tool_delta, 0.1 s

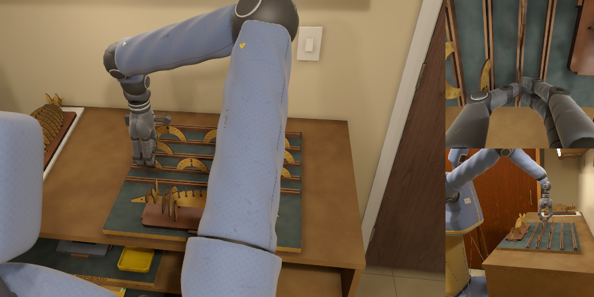R -255 842 951, 1 100 -6, -15 -6 -99, 0, tips 0 -11 176, 15 9 178, -15 9 177. Base. Camera 905, -2 65 76, 100 4 0

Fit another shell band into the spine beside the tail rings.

R502502484500500500500t500528484i500479489m500478489 B500500500
